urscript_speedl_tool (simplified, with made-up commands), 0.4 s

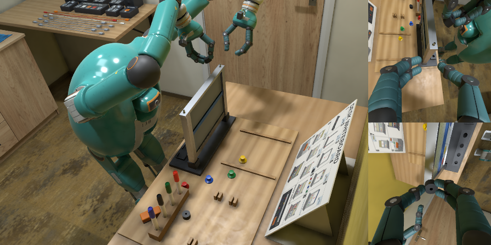R -8 635 1085, 41 91 -4, -86 40 30, 17, tips 0 -16 145, 12 17 146, -12 19 146. L 94 658 1153, -47 78 -42, -80 -16 58, 32, tips 0 25 145, 12 -24 146, -12 -24 146. Base. Camera 980, -9 65 75, 99 14 0

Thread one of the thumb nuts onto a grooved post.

right: speedl(in_tool([-0.074, -0.056, 0.068, 0.06, -0.03, -0.36]), a=5)
right: rq_move(249)
right: set_thumb([0.000, 0.000, 0.000])
right: set_index([0.000, 0.000, 0.000])
right: set_middle([0.000, 0.000, 0.000])
left: speedl(in_tool([0.000, 0.000, 0.000, 0.00, 0.00, 0.00]), a=5)
left: rq_move(191)
left: set_thumb([0.000, 0.000, 0.000])
left: set_index([0.000, 0.000, 0.000])
left: set_middle([0.000, 0.000, 0.000])
set_base([0.000, 0.000, 0.000])
